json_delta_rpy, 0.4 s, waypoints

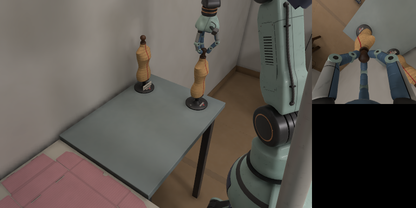R 322 -325 1111, 0 -1 -100, 99 12 0, 21, tips 0 -18 146, 16 9 146, -16 9 146. Base. Camera 37 634 1576, 37 -70 -61, -88 -48 1

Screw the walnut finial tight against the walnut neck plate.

{"arm": {"position": {"x": 0.3, "y": 0.7, "z": 1.1}, "rotation": {"roll": 0.1, "pitch": -0.4, "yaw": -47.0}, "grip": 0.04, "thumb": {"thumb_x": 0.0, "thumb_y": 14.2, "thumb_z": -6.4}, "index": {"index_x": -17.8, "index_y": -10.6, "index_z": -10.4}, "middle": {"middle_x": 17.0, "middle_y": -10.0, "middle_z": -11.0}}, "base": {"forward": -0.8, "left": 0.1, "turn_left": 0.0}}
